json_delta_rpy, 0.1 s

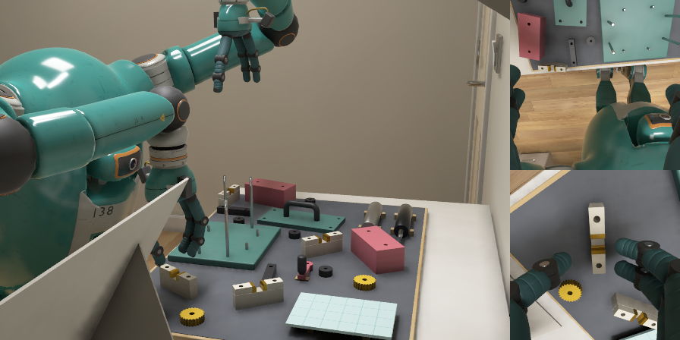R 370 -144 887, 0 0 -100, 32 95 0, 39, tips 0 -30 145, 12 26 146, -12 26 146. L 330 171 1125, 0 0 -100, 0 -100 0, 126, tips 0 75 145, 12 -74 147, -12 -74 147. Base. Camera 898 -932 1285, -42 87 -27, 90 43 -2

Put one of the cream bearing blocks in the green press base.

{"right": {"position": {"x": 0.1, "y": -0.1, "z": -1.1}, "grip": 0.20, "thumb": {"thumb_x": 0.0, "thumb_y": 8.5, "thumb_z": -3.5}, "index": {"index_x": 0.0, "index_y": -8.6, "index_z": -2.5}, "middle": {"middle_x": 0.0, "middle_y": -8.6, "middle_z": -2.5}}}
